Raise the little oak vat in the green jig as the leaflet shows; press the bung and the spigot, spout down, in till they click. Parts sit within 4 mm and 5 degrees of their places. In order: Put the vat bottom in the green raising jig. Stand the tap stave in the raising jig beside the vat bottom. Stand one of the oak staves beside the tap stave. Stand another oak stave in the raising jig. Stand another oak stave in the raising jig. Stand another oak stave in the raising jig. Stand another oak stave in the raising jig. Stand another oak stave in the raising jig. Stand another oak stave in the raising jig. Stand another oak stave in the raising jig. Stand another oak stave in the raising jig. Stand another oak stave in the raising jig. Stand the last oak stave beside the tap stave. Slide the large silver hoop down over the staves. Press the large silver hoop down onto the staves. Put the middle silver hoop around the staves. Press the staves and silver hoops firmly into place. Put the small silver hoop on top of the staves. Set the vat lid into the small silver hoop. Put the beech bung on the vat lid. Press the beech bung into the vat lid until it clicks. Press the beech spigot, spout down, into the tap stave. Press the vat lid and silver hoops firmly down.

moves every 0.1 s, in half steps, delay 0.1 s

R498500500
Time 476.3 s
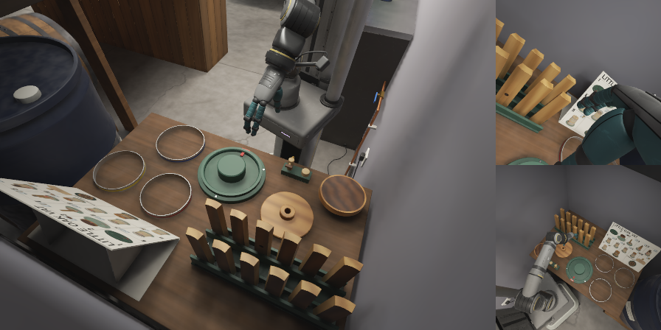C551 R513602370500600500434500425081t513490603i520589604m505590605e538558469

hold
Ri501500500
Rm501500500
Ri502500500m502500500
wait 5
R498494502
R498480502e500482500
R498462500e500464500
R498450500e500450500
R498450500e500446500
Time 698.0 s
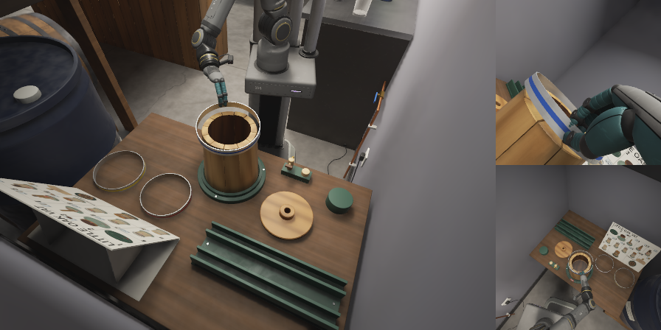C551 R484630419515584447520445419001t514535603i520549605m505548605e512552502

R499516504492500497500
R500518502t501510496i499494498m499493496
R500512500496500499500t500504499i500498500m500498499
Rt500499500i500501500m500501500
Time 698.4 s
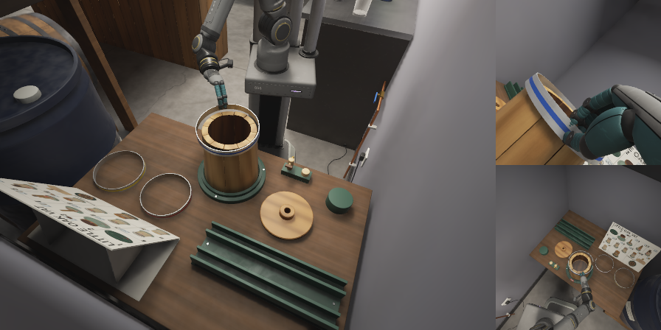C551 R484633420516581444519442421001t514535603i520550605m505548605e509553501

Rt500499500i500501500m500501500
Rt501499500i500501499m500501499
Rt501499500i500501499m500501499
Rt501495500i500503500m500503499
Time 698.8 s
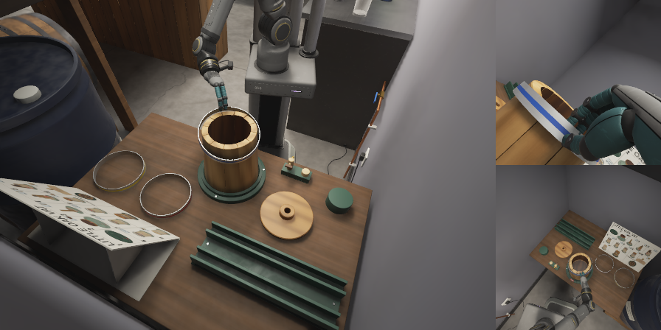C551 R484634420516581444519441421007t513532604i521553606m505551606e508553500

Rt500492500i499504500m500503499
Rt499492500i499503500m500503499
Rt499496501i499500500m500501500
Ri500498500
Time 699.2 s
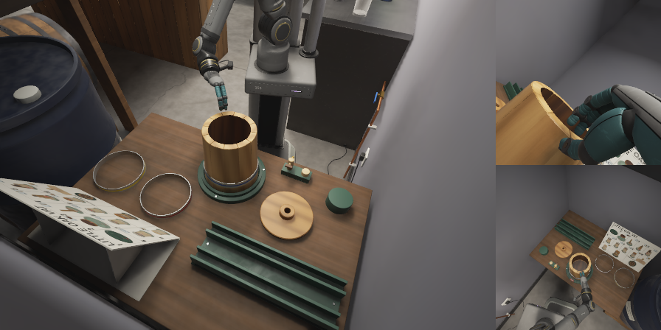C551 R484633420516581443519441421017t514526604i520557605m505554605e508553500

hold
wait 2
R481494495503500492500
R461488488504502485500e476510500
R436488480508504473500
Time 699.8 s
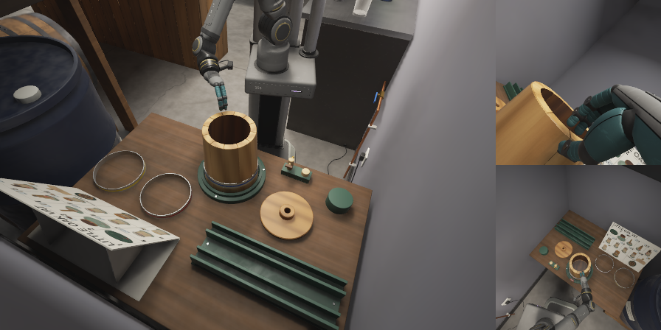C551 R484633420517581444518441421018t513524605i520555605m505555605e508554500

R419494473512506465500
R409500471514506462500
R407506471515508460500
R417522475516508452500
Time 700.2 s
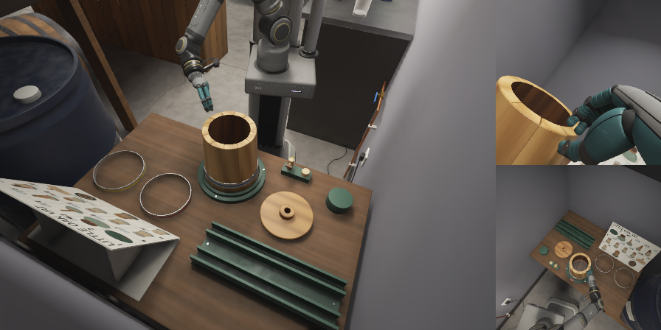C551 R470632415532580449504445417018t513524605i520555605m505554605e496560497

R428546478519510442500
R449582488524512429500
R464614494530516416500
R478634500531516408500
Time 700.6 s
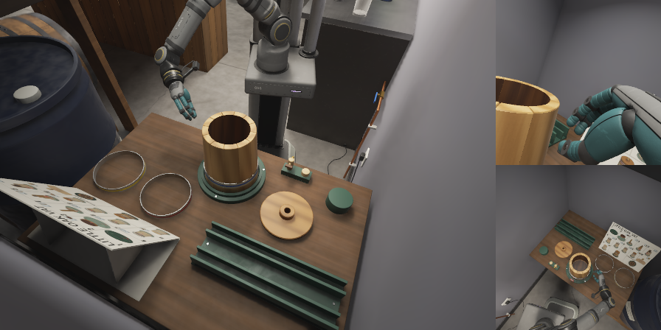C551 R460638413552572454486455412018t513524605i520555605m505554605e487570492

R483640503531516406500
R489626504530514416500
R493602503525512431500
R496564501515508456500
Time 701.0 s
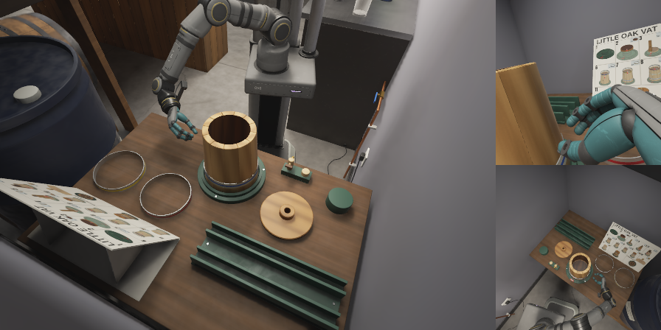C551 R458659413580544459462485409018t513524605i520555605m505554605e476591486

R498532500507506479500
hold
hold
hold
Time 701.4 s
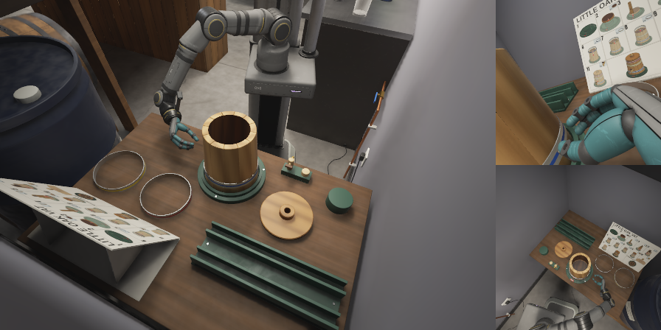C551 R457667413586530459457500410018t513524605i520555605m505554605e474600485

hold
Rt503501500i501504501m500501500
Rt523512497i502519501m500511504
Rt539527487i502542494m500538503
Rt538542473i501551483m499554494
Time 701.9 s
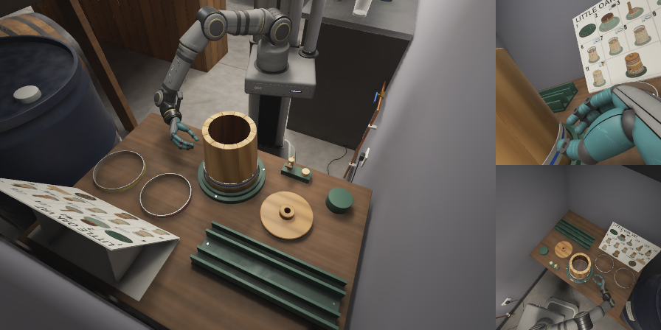C551 R457667413586531459457500410022t526529604i521566607m505561608e474599485

Rt518548464i501546476m498558479
Rt496541467i500525483m498537481
Rt491523480i500512490
Rt493508494i499500500m500503497
